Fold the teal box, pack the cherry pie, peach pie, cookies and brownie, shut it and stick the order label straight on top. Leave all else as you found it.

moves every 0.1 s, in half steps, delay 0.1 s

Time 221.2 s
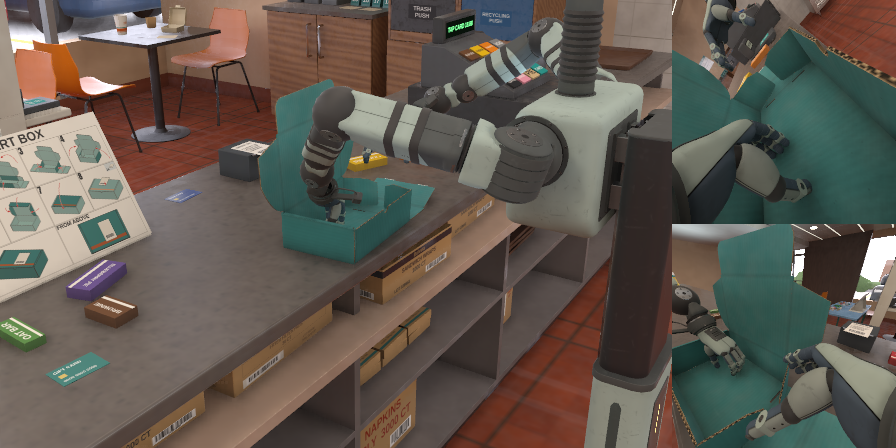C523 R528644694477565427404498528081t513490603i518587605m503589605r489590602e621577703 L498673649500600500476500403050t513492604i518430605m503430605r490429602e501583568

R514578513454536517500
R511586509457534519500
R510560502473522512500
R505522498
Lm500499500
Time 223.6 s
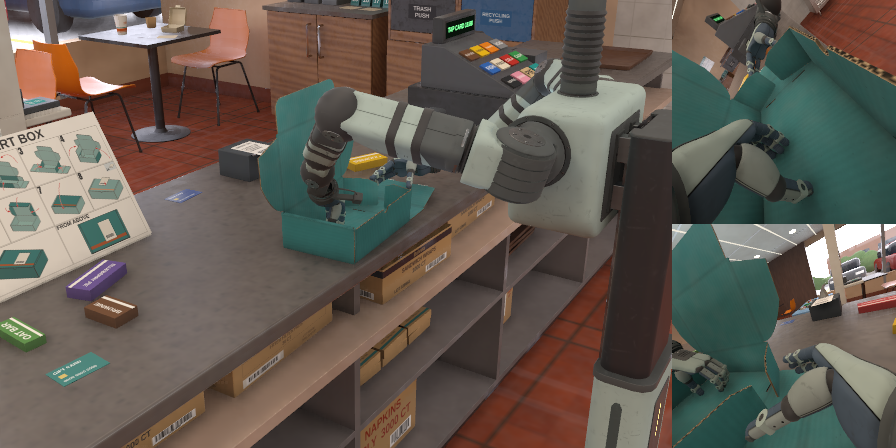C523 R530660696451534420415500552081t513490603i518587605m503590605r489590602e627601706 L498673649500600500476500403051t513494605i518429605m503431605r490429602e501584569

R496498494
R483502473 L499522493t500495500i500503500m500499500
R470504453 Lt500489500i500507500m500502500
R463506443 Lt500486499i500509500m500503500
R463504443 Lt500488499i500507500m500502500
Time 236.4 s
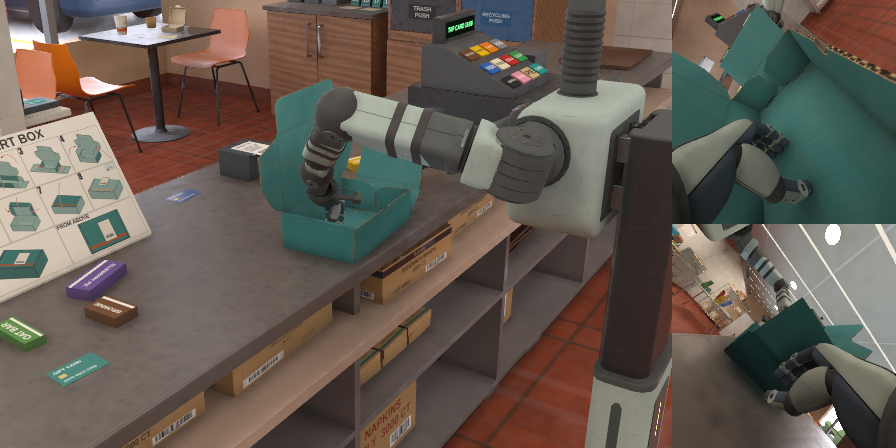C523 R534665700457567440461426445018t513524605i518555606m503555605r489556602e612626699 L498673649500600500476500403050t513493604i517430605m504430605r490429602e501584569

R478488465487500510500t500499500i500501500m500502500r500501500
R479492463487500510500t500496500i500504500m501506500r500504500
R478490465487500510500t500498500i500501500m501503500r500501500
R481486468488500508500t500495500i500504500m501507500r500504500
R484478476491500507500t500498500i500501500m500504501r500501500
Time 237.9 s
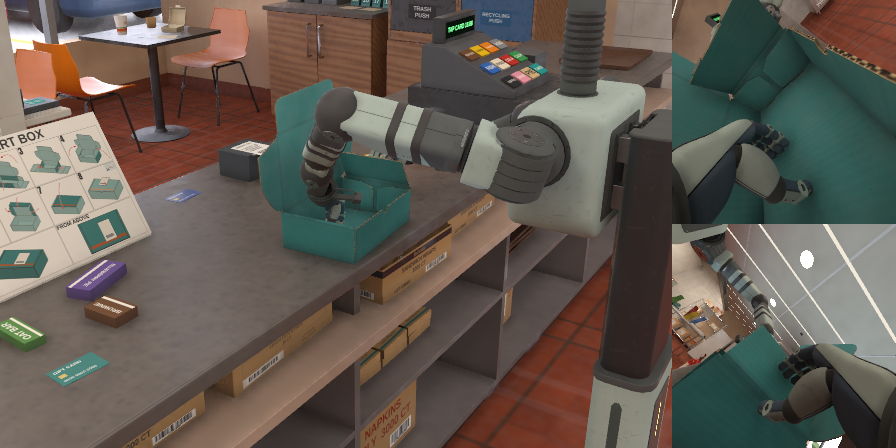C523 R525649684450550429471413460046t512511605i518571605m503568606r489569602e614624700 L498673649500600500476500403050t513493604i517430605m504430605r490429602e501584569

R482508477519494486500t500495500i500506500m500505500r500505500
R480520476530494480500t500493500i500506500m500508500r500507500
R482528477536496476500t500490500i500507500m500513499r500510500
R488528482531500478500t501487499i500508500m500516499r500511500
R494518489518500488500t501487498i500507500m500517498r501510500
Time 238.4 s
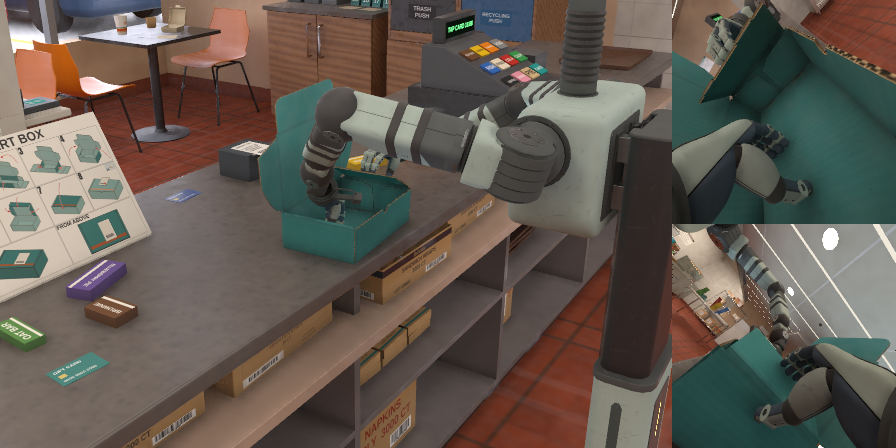C523 R521652679459567438463426444063t512503605i518579605m503577605r489577603e609612702 L498673649500600500476500403051t513493604i517430605m504430605r490429602e501584569

Rt500492499i500505500m500512499
Rt500497500m500502500
Rt500501501m500495501
R499500497501500498500t500504501m500496501
R497504497507500494500t500507501i500495501m500495501r500497500
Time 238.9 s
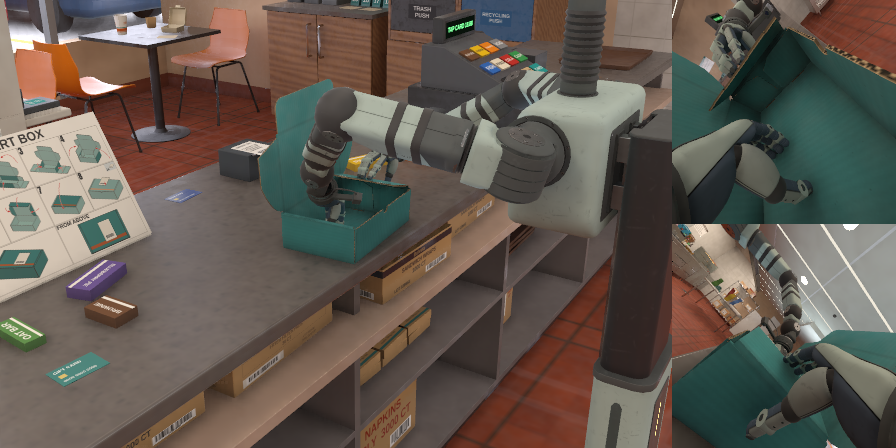C523 R521655679463574444459433438081t513491604i518587605m503590604r490586603e608607703 L498673649500600500476500403051t513493604i517430605m504430605r490429602e501584569

R496510494513500490500m500494500
R496514494517500490500t500504500r500496500
R498516495518500488500t500503499i500494500m500494500r500496500
R497516497519500486500t500503499i500499500m500499500
R497516497519500486500t500504500m500500501r500496500
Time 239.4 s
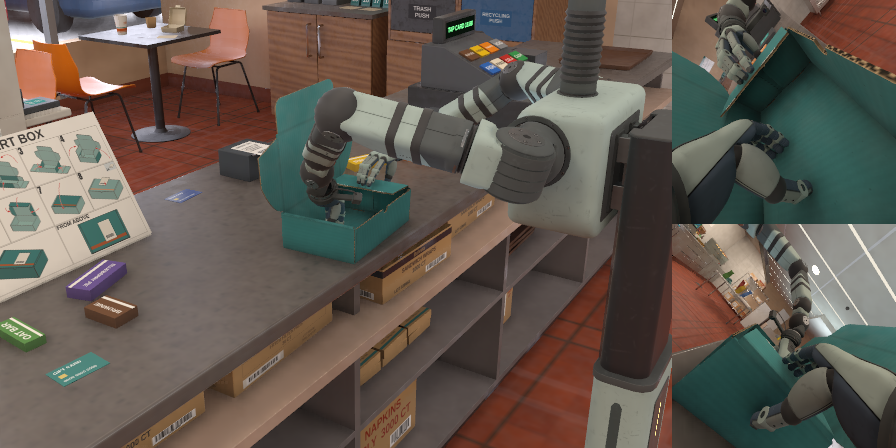C523 R521657678468582452455443432072t513499605i518584605m503584605r490582603e605600702 L498673649500600500476500403050t513493604i517430605m504430605r490429602e501584569

R497514497519500486500t500506500r499496500
R497512497518500488500t500508501i500493501m500496501r499500500
R497512497517500490500m500495500r500499500
R499512497515500489500t500505501m500495500
R499512497515500489500t500505500i500496500
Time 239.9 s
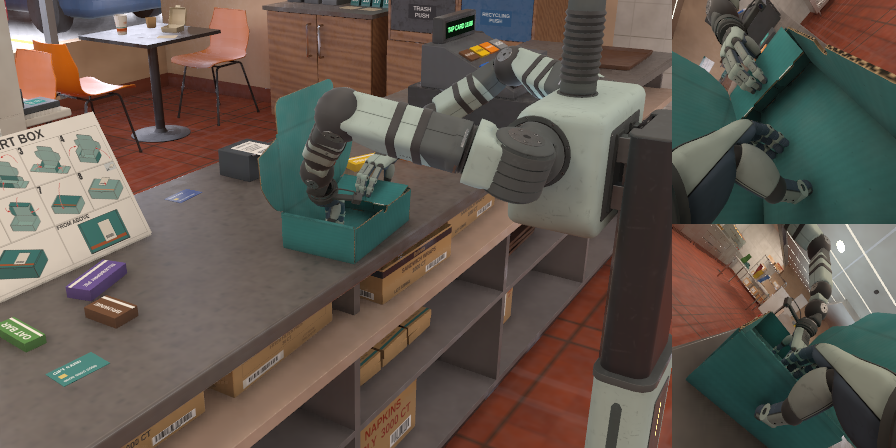C523 R521661678477591466450459424062t513507605i518580606m503582606r489580602e601592700 L498673649500600500476500403050t513493604i517430605m504430605r490429602e501584569

R498512499515500489500m500497500e486484492
R498510499515500491500i500497500
R500510500513500490500t500504499i500496500m500497500
R500510500513500490500t500504499i500495500m500496500
R500510500512500492500t500504499i500495500m500496500
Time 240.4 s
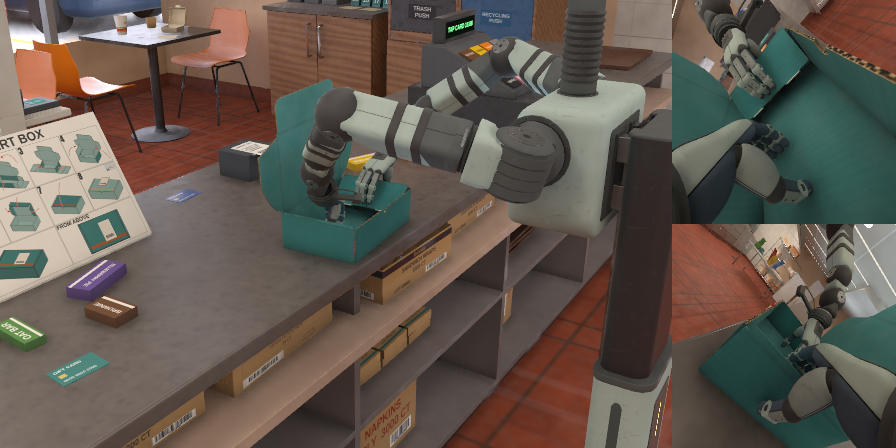C523 R521664679486597478446474420053t513511605i518577606m503578605r490579602e598586698 L498673649500600500476500403050t513493604i517430605m504430605r490429602e501584569

R500510500512500492500t500504500i500495500m500495500
R499510502512500492500t500504500i500496500
R500508500513500490500t500505500i500496500m500496500
R502508501513500490500t500505500i500496500m500497500
R502508501514500493500i500496500m500497500
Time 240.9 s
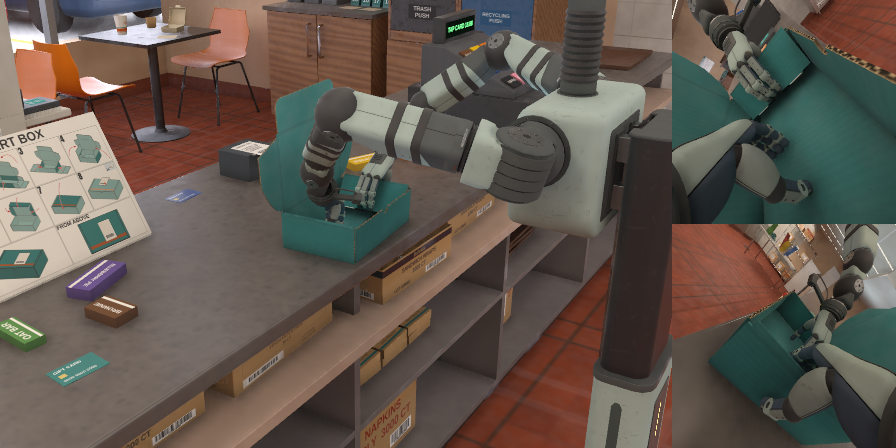C523 R521666679493599489445487418043t513516604i518571605m503572605r490579602e594582695 L498673649500600500476500403051t513493604i517430605m504430605r490429602e501584569

R501510503512498492500t501505499i500495500m500496500
R505508504506494496500i500495500m500496500
R508506506497488501500t500504499i500495499m500496499
R510504507494488504500t500504499i500495499m500496499r500499500
hold
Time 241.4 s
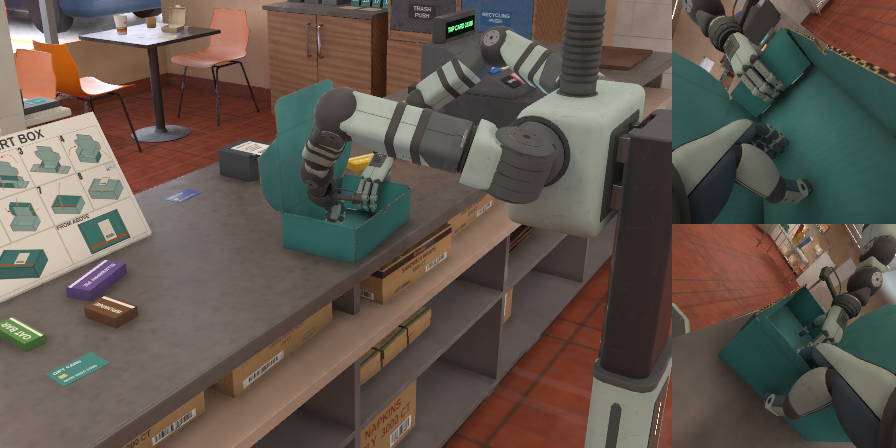C523 R522668680497600495448494415034t513522603i517568605m503569605r490579602e591581693 L498673649500600500476500403050t513493604i517430605m504430605r490429602e501584569

Rt500504500i500494500m500496500
Rt500504500i500493500r500499500
Rt500505499i500492500m500495500
Rt501507498i500491499m500494499r500499500
R502502501t501508498i500490499m501493499r500498500
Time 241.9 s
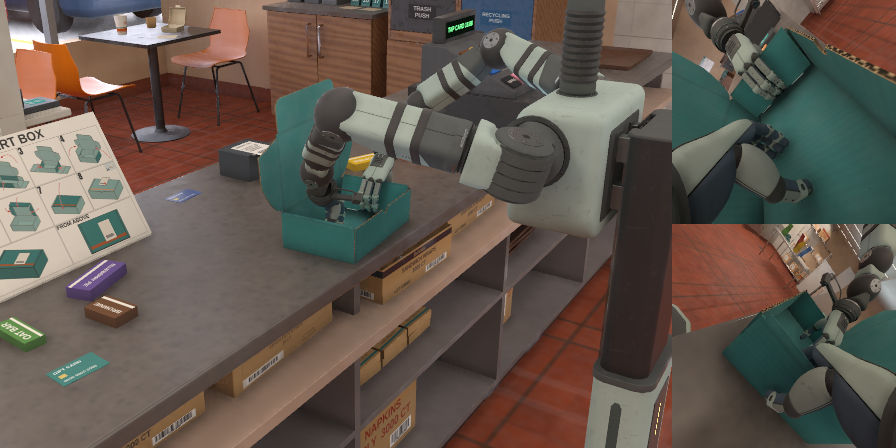C523 R523668681496600494451493413030t513525603i517567605m503568605r490578602e592581694 L498673649500600500476500403050t513493604i517430605m504430605r490429602e501584569

Rt501508498i500489499
Rt501509497m501493498r500498500
Rt501511496i500489498r500498500
Rt501512496i500488498m500493499r500498500
Rt501513496r500497500
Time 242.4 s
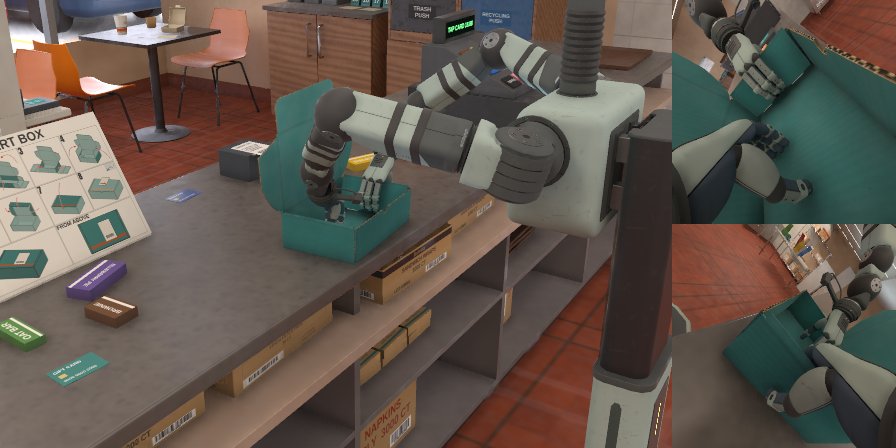C523 R523668681496600494451493413026t513526603i517565606m504565605r490575602e592582694 L498673649500600500476500403051t513493604i517430605m504430605r490429602e501584569

Rt501514496i500488498m500493499r500497500
Rt502515495i500487497m500493498r500497500
Rt502516494i500486497m500492498r500497500
Rt502517494i500485497r500497500
Rt502518493m500492498r500496500
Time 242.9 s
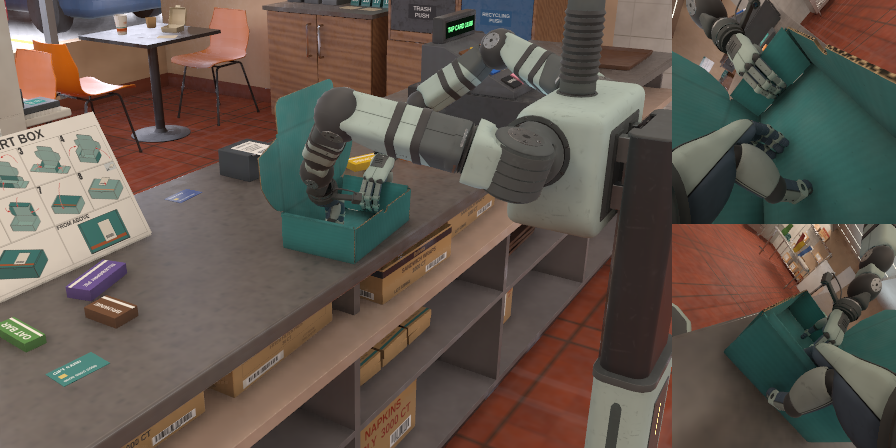C523 R523668681496600494450493413023t513528603i517563605m503563605r490571602e592582694 L498673649500600500476500403051t513493604i517430605m504430605r490429602e501584569

Rt503519492i500486496m500492498r500496500
Rt503521492i500485496m500492498r500496500
Rt503521491i500485496m500492498r500496499
Rt503522491i499484496m500492498r500496499
Rt503523489i499484495m500491497r500496499
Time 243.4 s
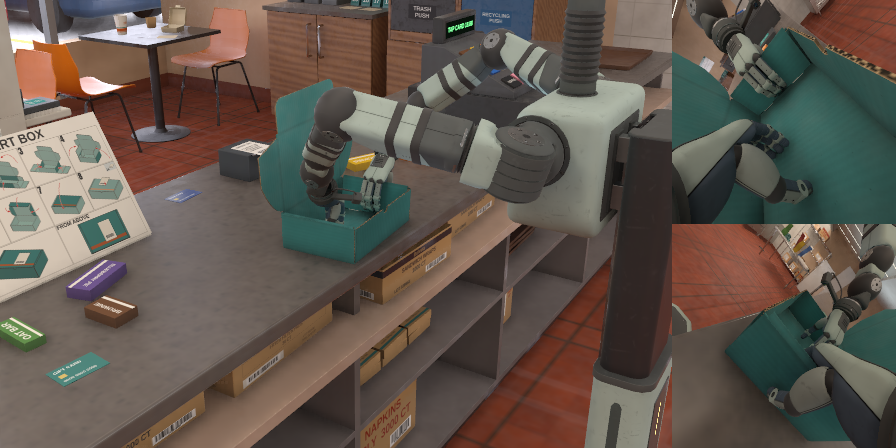C523 R523668681496600494450493413018t513530603i518560605m503561605r490566602e592582694 L498673649500600500476500403051t513493604i517430605m504430605r490429602e501584569

Rt504524488i499483495r500496500
Rt504525488i500483495m501491497r500496500
hold
Rt504526487i500482494m501491497r500496500
hold
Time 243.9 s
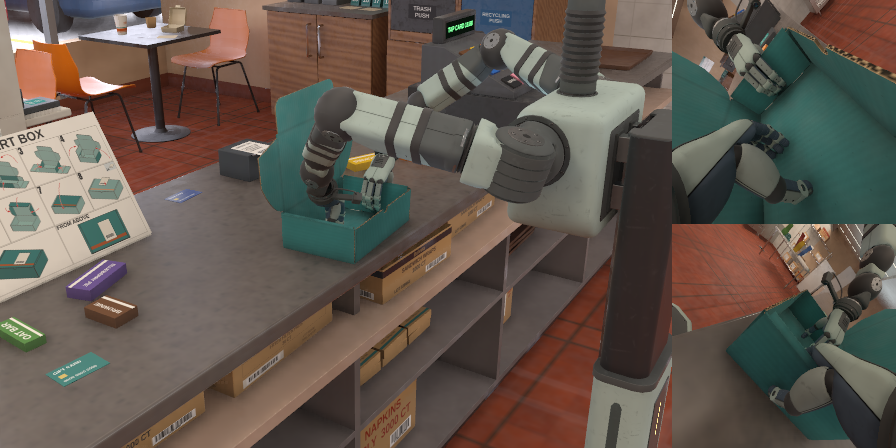C523 R523669681496600494450493413015t513531602i518558605m503559605r490560601e592582694 L498673649500600500476500403051t513493604i517430605m504430605r490429602e501584569

Rt505527485i499482494m500491497r500496500
hold
Rt505529484i499482493r500496499
hold
Rt505529483i499481493m500492497r500495499
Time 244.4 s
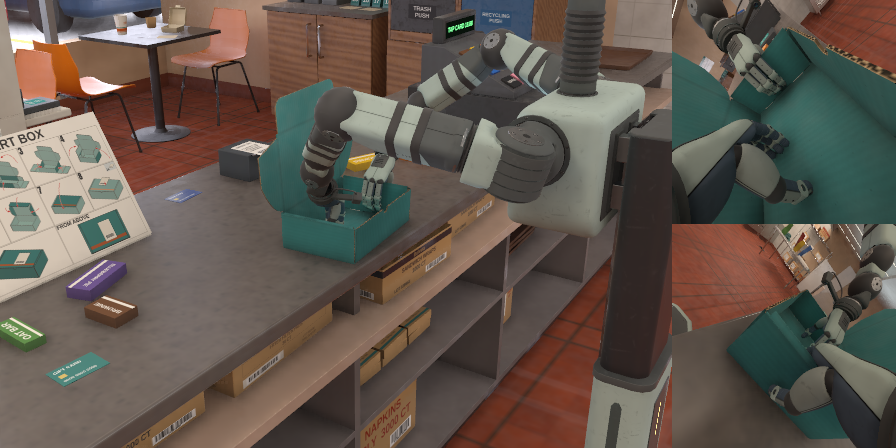C523 R523669682496600494450493413012t513532602i518556605m503557604r490557602e592582694 L498673649500600500476500403051t513494604i517431605m504430605r490429602e501584569

Rt505530482m500491497r500496499
Rt506531481i500481492r500496499
hold
hold
hold
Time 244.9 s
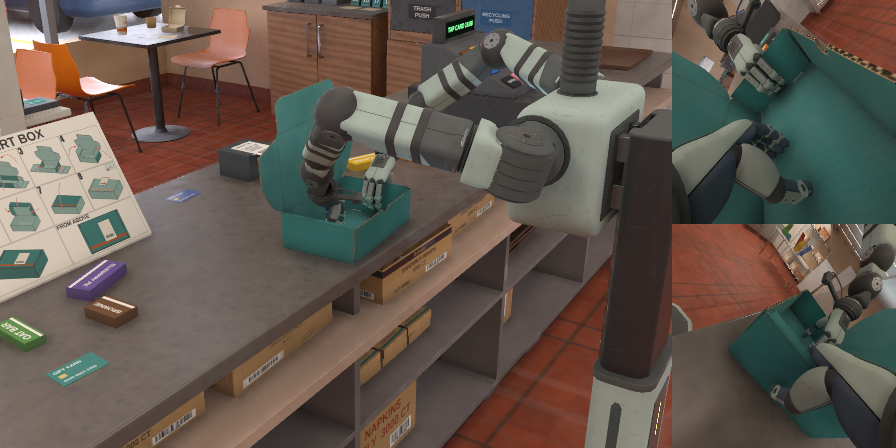C523 R524669682496600494450493413009t513533602i519555604m503556604r490556601e592582694 L498673649500600500476500403051t513494604i517431605m504431605r490429602e501584569

Rr500496499
R497498492497498501500
R497504492491496505500
R497508492488496508500
R498510490491498505500
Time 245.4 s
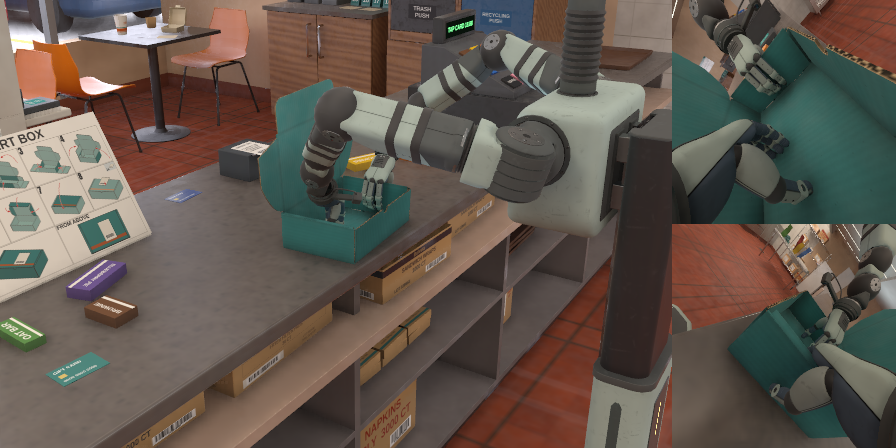C523 R523669682495600492451490413008t514534602i519554604m503555604r490555601e592583694 L498673649500600500476500403051t513494604i517431605m504431605r490429602e501584569

Rt505528482r500496499
R497506488
hold
hold
Rt505527484i498482493r501495499
hold
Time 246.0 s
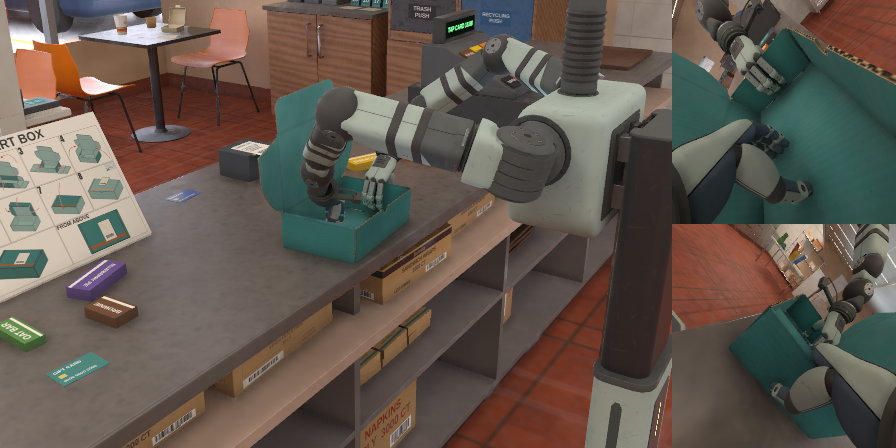C523 R524669682493599488452487413007t514535601i519554604m503554604r489554601e593585695 L498673649500600500476500403051t513494604i517431605m504431605r490429602e501584569

hold
hold
R496508490t504523488i497486494m501496498
R499518491498498499500t502516493i497490496m501498499r500497499
R500528494t502511496i498493497m500500499
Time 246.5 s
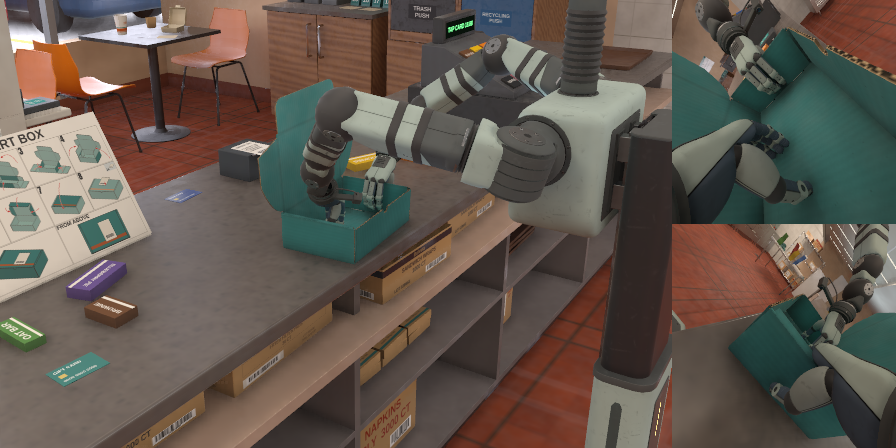C523 R524669682493599488452486413006t514535601i518553604m504554604r490554602e593585695 L498673649500600500476500403051t513494604i517431605m504430605r490429602e501584569

R500534494t501510496i500495498r500499500
R500536494499500497500t501507497i500497499m500501500
R500534494t500505498i500499500m500502501
R500536494t500504499i500501500 L500524494
R500538494t500504499r499501500
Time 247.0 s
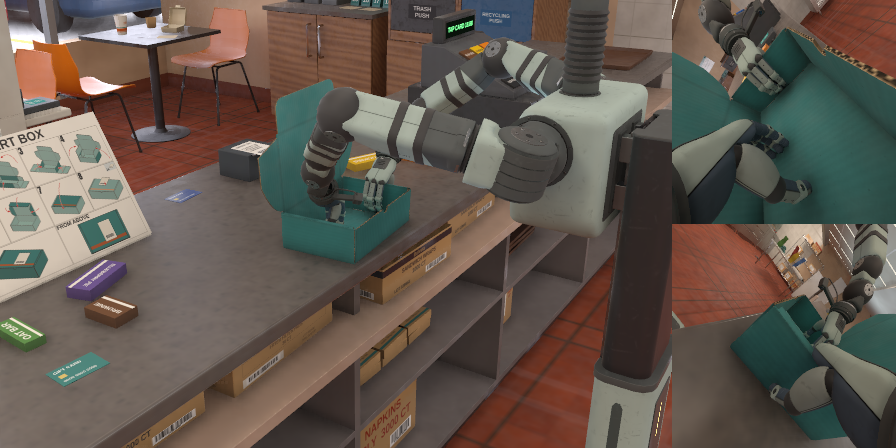C523 R523670682492599487453485413008t514533601i517552603m504555604r490553601e593587695 L498673649499600500477500403050t512493604i517430605m503430605r490429602e501584569

Rt500504499m500501500
R502538496i500501501
R503538497500500496500t500504499m500501500
hold
R496502500500500500500t500506499i500498500m500499500
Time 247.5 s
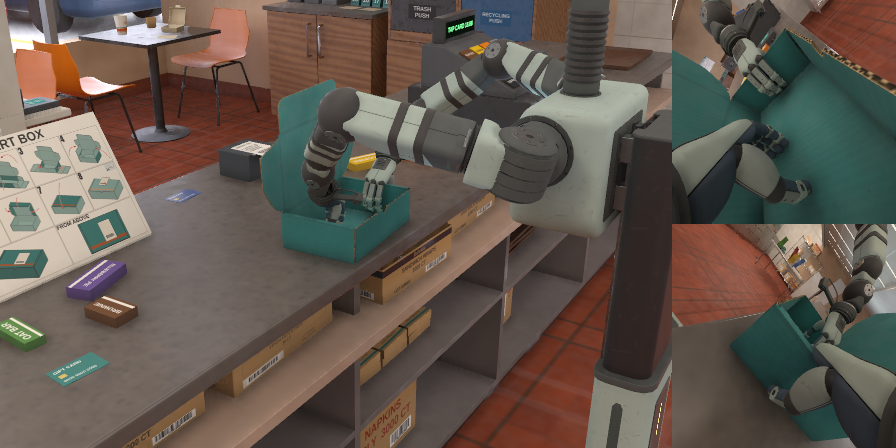C523 R523670682491599487454484413011t514531602i517553604m504556604r489554601e592588696 L498673649499600500477500403050t512493604i517430605m503430605r490429602e501584569

hold
R494506500m500498500
Rt500507498i500498499m500498500
R497506497501500498500
R497510497
R499522493502502496500i500498500
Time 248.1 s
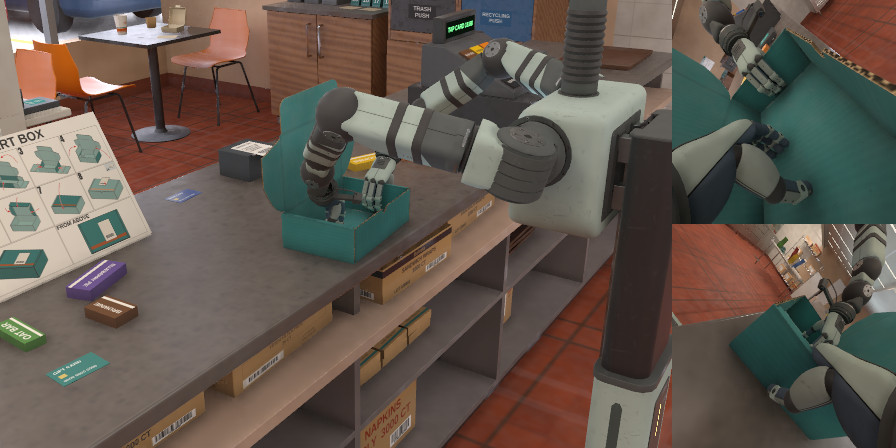C523 R523670682491599487454484413008t514532603i517552604m504554604r489554601e593587696 L498673649500600500477500403051t513494604i517431605m504430605r490429602e501584569

R501532492502502494500
R503536493
R503538493
hold
hold
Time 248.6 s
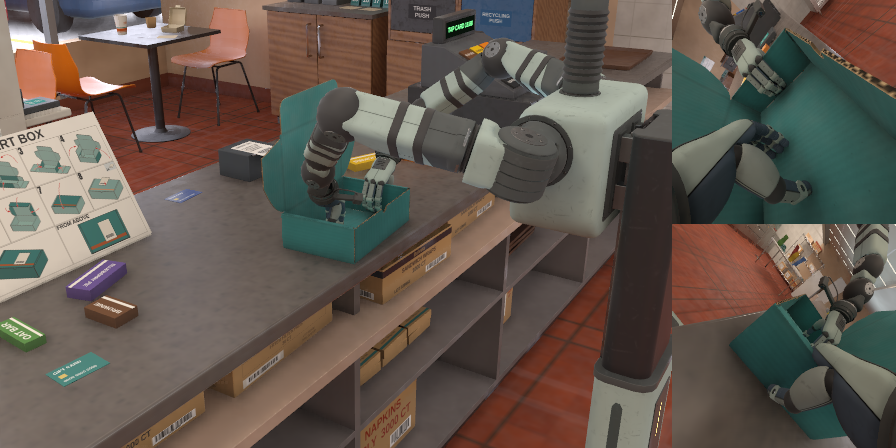C523 R523670682491599488453485413008t514532603i517551604m504554604r489554601e592587695 L498673649499600500477500403051t512493604i517430605m503430605r490429602e501584569

hold
R502536494t500509497i500498499m500499500r500499500
R502532494t500511497i500496499m500498500
R502528494t500503499i500499500m500499500
R504524495t500499500i500501500m500501500r500501500
R503520497m500502500r500502500
R503516497t500501500i500499500m500501500r500501500 L499518491
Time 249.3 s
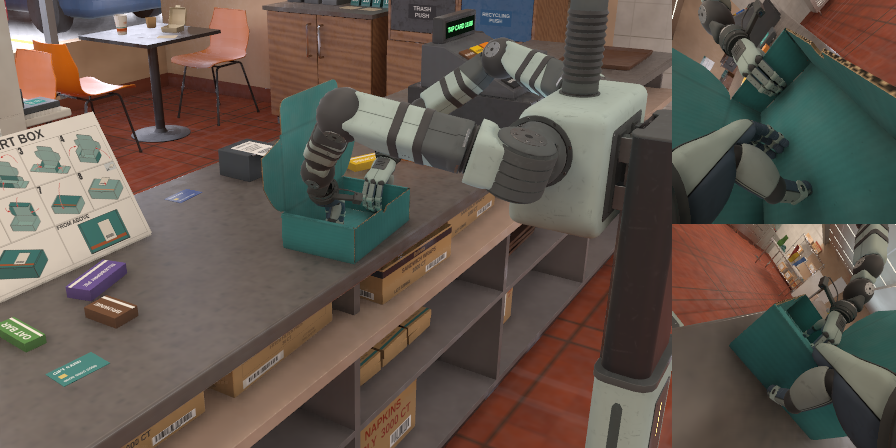C523 R523670682492599488453485413009t514531603i517551604m504553604r489553601e592587695 L498673649500600500477500403051t512493604i517430605m504430605r490429602e501584569

R503506499t500501500i500499500 L499494491
R503496499t500499500i500502500m500502500r500502500 L499460493
R503482499t500495500i500506500m500506500r500505500 L501420498
R503462497i500503500m500502500r500501500 L503396497t500501500i500499500m500499500r500499500
R503430497t500493501i500505501m500504501r500503500 L506394492502498501500t500502500i500498500m500498500r500498500
